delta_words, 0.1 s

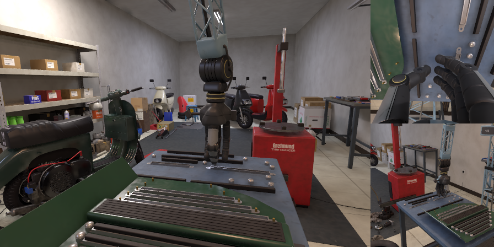R 94 240 700, -1 100 0, 29 1 96, 7, tips 0 -15 176, 30 15 178, 0 15 178, -30 15 178. Camera 1142, 0 18 98, 100 2 0

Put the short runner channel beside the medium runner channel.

R right 39 down 8 away 36 cw 1 open 1t500499500i500500500m500499500r500500500
